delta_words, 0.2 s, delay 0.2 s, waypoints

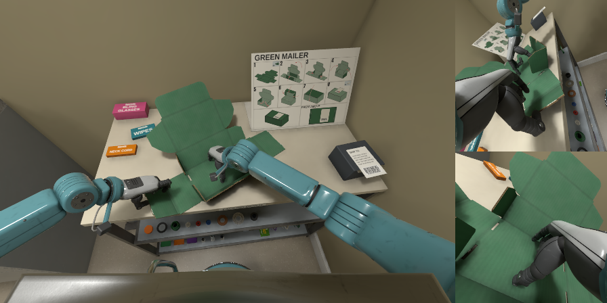R -43 609 358, -12 99 -7, -46 0 89, 61, tips 14 -4 124, 15 99 125, 6 44 74. L -223 574 233, 6 100 6, -78 8 -62, 30, tips 16 -16 107, 16 -77 107, 6 -44 75. Base. Head 0 54. Camera 624, 0 81 58, 100 0 0

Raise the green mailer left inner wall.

R right 3 down 12 near 2 tipaway 0 close 2t501503501i500500501m500500500 L right 40 up 20 away 30 ccw 1 close 4t500499499i500500500m500500500 B500500500 E498497
